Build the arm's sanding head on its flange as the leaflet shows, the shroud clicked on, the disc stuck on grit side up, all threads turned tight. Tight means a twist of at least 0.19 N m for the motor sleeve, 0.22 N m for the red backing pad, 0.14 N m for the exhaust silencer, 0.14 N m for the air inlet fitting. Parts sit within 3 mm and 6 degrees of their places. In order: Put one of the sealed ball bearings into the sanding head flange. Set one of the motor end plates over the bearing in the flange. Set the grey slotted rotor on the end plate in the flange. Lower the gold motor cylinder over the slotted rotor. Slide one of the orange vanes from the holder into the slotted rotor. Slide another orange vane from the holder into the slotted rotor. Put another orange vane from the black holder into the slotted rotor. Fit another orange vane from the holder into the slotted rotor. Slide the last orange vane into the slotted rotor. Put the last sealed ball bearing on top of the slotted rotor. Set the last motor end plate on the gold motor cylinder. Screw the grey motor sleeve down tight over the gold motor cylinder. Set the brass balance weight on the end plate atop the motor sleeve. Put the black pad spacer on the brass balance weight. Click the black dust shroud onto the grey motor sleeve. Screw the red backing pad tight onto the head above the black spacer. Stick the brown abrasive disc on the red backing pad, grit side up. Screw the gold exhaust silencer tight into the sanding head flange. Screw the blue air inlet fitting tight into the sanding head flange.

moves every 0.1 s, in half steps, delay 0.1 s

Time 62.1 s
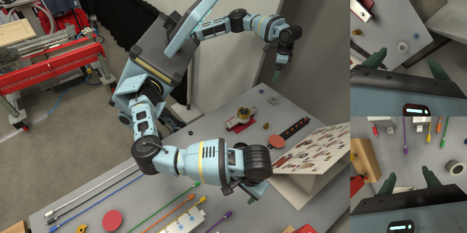C550 R544679312500600500432500573070e471643332 L623679464500600500536500593110e583637529

B507513434
B508514430
B509515426
B509515424
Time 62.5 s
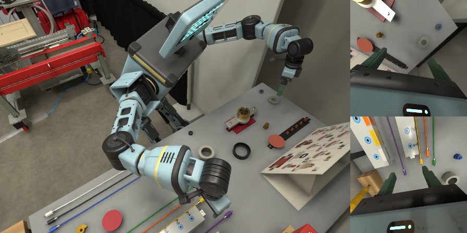C550 R515679303500600500447500585070e447643337 L623679436500600500554500584110e596637508

B508514426
B508513431
B508513434
B506511443
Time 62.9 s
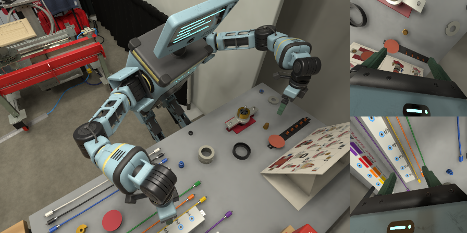C550 R484679301500600500466500594070e422643349 L617679409500600500570500572110e605637481

B505510450
B504508460
B503505473
B502503485
